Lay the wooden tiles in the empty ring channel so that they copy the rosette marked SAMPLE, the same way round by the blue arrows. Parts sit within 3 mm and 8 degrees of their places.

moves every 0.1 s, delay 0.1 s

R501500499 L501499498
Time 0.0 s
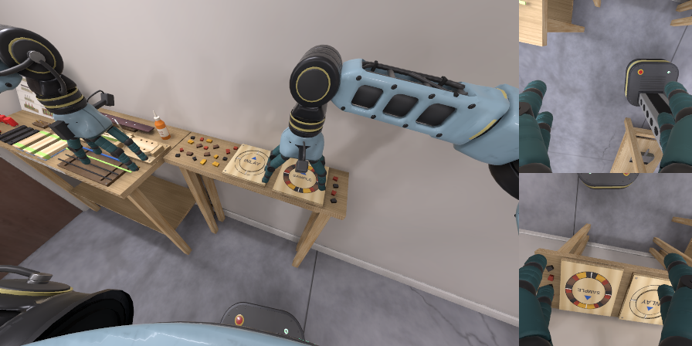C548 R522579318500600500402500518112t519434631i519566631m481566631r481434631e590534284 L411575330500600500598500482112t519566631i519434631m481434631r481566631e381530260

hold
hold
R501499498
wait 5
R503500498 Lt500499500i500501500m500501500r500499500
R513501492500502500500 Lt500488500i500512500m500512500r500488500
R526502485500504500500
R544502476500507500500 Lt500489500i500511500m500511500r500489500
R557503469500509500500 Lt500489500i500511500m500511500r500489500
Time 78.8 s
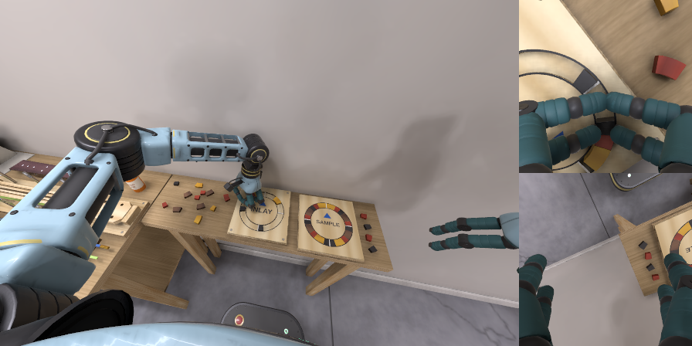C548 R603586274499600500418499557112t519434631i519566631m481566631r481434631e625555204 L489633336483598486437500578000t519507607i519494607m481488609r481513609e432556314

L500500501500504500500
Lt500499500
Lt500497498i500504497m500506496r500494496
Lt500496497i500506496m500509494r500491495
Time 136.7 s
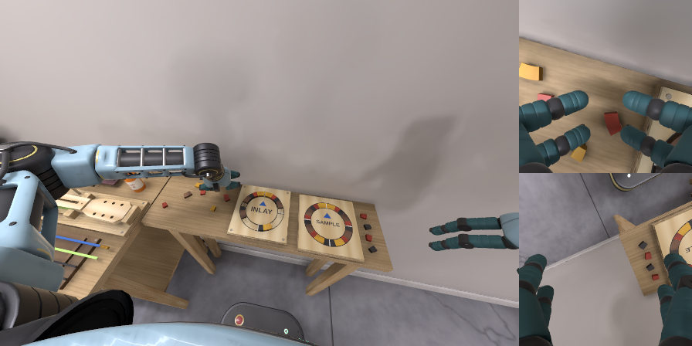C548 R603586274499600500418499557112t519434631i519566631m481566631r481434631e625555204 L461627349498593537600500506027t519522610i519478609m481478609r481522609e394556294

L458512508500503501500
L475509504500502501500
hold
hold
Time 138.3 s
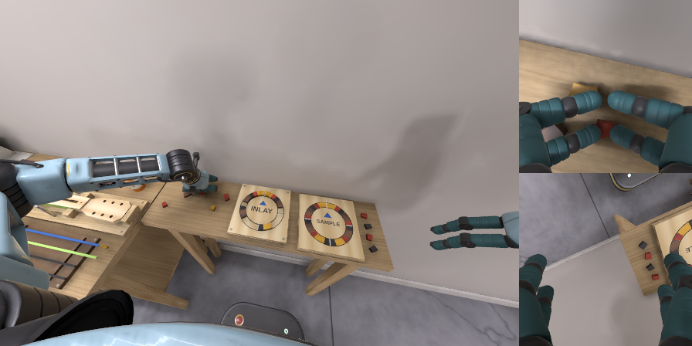C548 R603585274499600500418499557112t519434631i519566631m481566631r481434631e625555205 L447635352498593537600501502001t519508610i519491609m481488610r481512610e390557289

Li500505500m500499499r500501499
Lt500499498i500502498m500504498r500496498
L499498499t500500498
L500494498
L504486496500498500500
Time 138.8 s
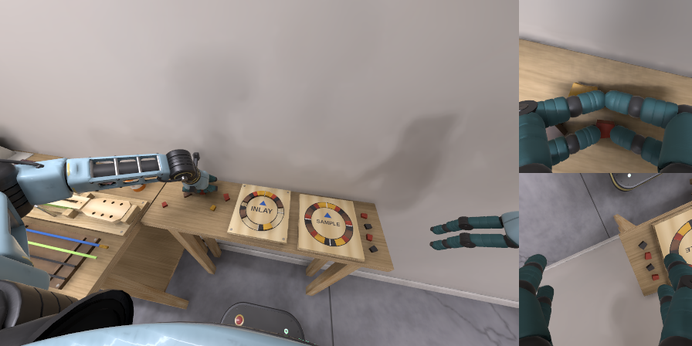C548 R603585274499600500418500557112t519434631i519566631m481566631r481434631e625555205 L447635352498593537600501502000t519506609i519493609m481488609r481512609e390557289

L510477491500496500500
L520474484500492500500
L531477476500488500500
L542485468500483500500e522495525
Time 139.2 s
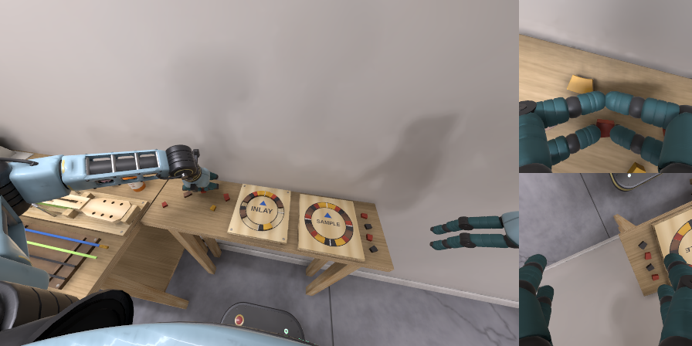C548 R603585274500600500418500557112t519434631i519566631m481566631r481434631e625555205 L452628349496593537600501509000t519506608i519493608m481488609r481512609e391555291

L549492463500480500500
L553497460500478500500
L554500458500478500500
L552502459500478500500
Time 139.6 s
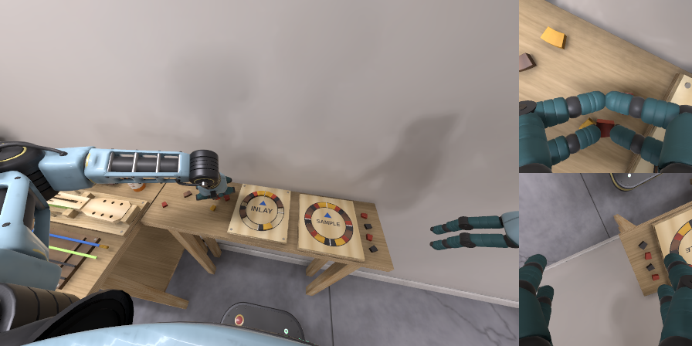C548 R603585274500600500418500557112t519434631i519566631m481566631r481434631e625555205 L468625336488593535595500532000t519506608i519493608m481488609r481512609e404556303

L547503461500480500500
L538507468500484500500
L528509476500488500500
L516508486
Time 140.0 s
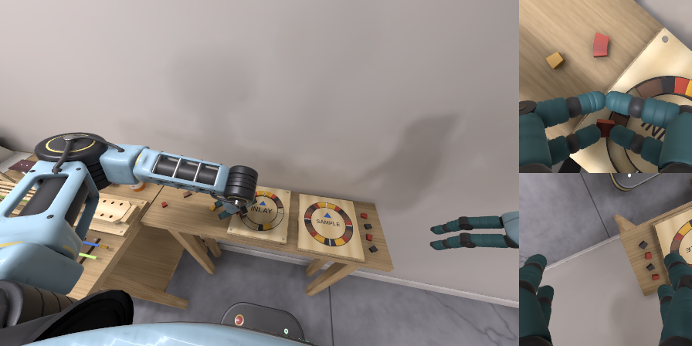C548 R603585274500600500418500557112t519434631i519566631m481566631r481434631e625555205 L483626324480592532585501552000t519506608i519493608m481488609r481512609e421560311

L507504493500497499500
L501501497500499499500
hold
hold
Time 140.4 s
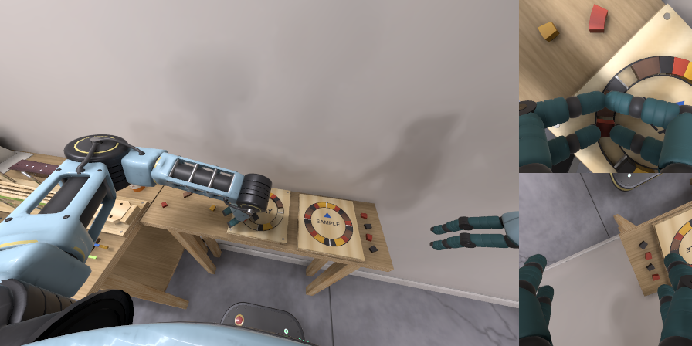C548 R603585274499600500418499557112t519434631i519566631m481566631r481434631e625555205 L486628321479593531583500556000t519506608i519493608m481488609r481512609e424561311

hold
L498501500
L497503500
L497504499
L498505499
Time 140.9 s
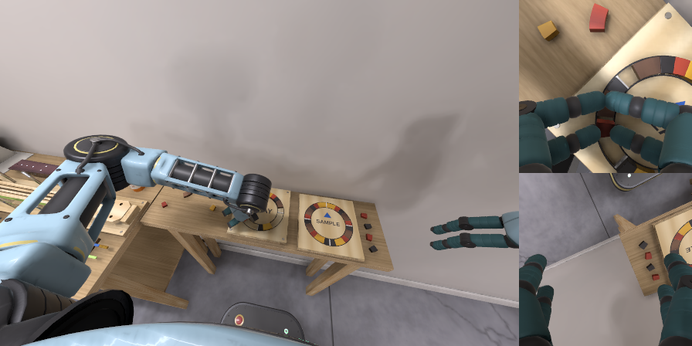C548 R603585274499600500418499557112t519434631i519566631m481566631r481434631e625555205 L486629321479593531583500556000t519506608i519493608m481488609r481512609e423562311

L499505499
L500505500
L500504500
L501502500
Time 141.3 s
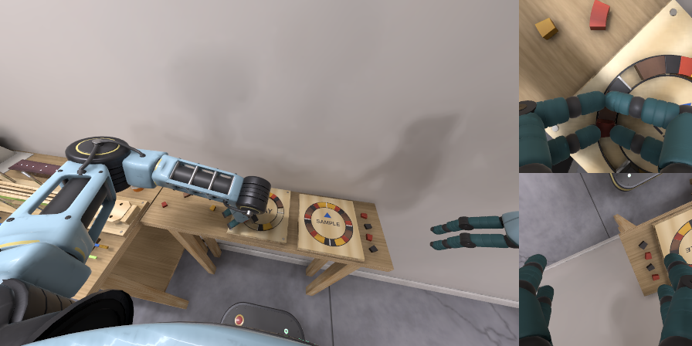C548 R603585274499600500418499557112t519434631i519566631m481566631r481434631e625555205 L486631321479593531583500556000t519506608i519493608m481488609r481512609e424563311

L499501500501501500500
L497501499
L497501500500503500500
L498501501500504500500
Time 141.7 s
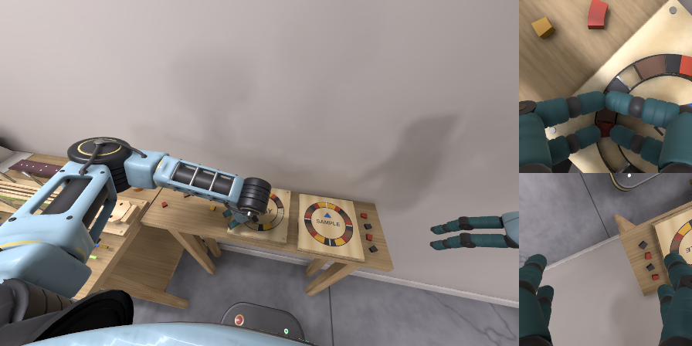C548 R603585274499600500418499557112t519434631i519566631m481566631r481434631e625555205 L486631322479592532583500555000t519506608i519493608m481488609r481512609e423563311

L499501501
hold
hold
hold
